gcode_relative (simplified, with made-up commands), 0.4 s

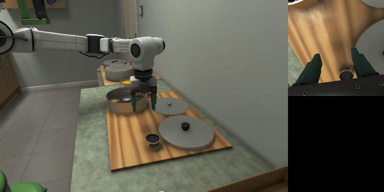R 821 -101 111, 0 0 -100, 100 -7 0, 65. Base. Camera 708 -684 429, 18 89 -41, 98 -20 -2

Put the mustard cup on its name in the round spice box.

G91 G1 X4.0 Y-67.0 Z-11.0 A-0.1 B-0.2 C-16.5 S65.3
